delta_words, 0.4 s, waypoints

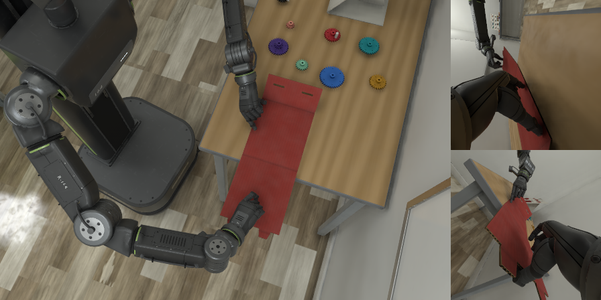R 56 1131 243, 45 86 25, 30 -41 86, 32, tips 13 9 91, 13 70 92, 5 37 62, -9 33 56, -18 33 50. L 79 1150 545, 57 79 -23, 33 3 94, 56, tips 9 8 104, 12 -85 105, 5 -37 63, -8 -34 56, -18 -33 50. Base. Camera 1160, -2 94 35, 100 2 0

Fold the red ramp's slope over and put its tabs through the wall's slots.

R right 14 up 100 away 41 tipaway 0 open 1t501500500i499501500m500500501r500500501l500499501 L right 1 down 2 away 1 tipaway 0 close 22t503483503i501517503m500500497r500500497l500500498 B500499500
